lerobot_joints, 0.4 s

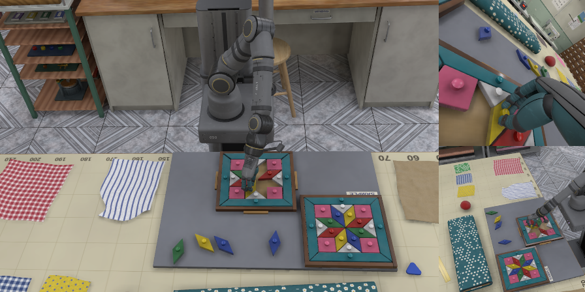R joints -84 28 -63 126 -14 18 68, 450 105 41, 0 0 -100, 90 -44 0, 9, tips 13 28 105, 21 50 106, 6 50 105. Torso joints 540. Base. Camera 1477 152 1270, -70 -9 -71, -6 100 -7
{"j1.pos": -83.9, "j2.pos": 28.5, "j3.pos": -63.5, "j4.pos": 126.2, "j5.pos": -14.1, "j6.pos": 17.6, "j7.pos": 67.6, "grip.pos": 12, "thumb_x.pos": 12.5, "thumb_y.pos": 27.7, "thumb_z.pos": 105.2, "index_x.pos": 20.7, "index_y.pos": 49.5, "index_z.pos": 106.2, "middle_x.pos": 5.9, "middle_y.pos": 50.0, "middle_z.pos": 105.4, "t1.pos": 540.0, "forward.pos": 0.0, "left.pos": 0.0, "turn_left.pos": 0.0}

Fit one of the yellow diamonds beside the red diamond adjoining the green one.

{"j1.pos": -86.4, "j2.pos": 25.9, "j3.pos": -66.5, "j4.pos": 125.6, "j5.pos": -15.4, "j6.pos": 20.4, "j7.pos": 66.9, "grip.pos": 27, "thumb_x.pos": 12.5, "thumb_y.pos": 22.6, "thumb_z.pos": 104.1, "index_x.pos": 19.7, "index_y.pos": 56.4, "index_z.pos": 105.1, "middle_x.pos": 5.9, "middle_y.pos": 55.0, "middle_z.pos": 105.4, "t1.pos": 539.9, "forward.pos": 0.0, "left.pos": 0.0, "turn_left.pos": 0.0}
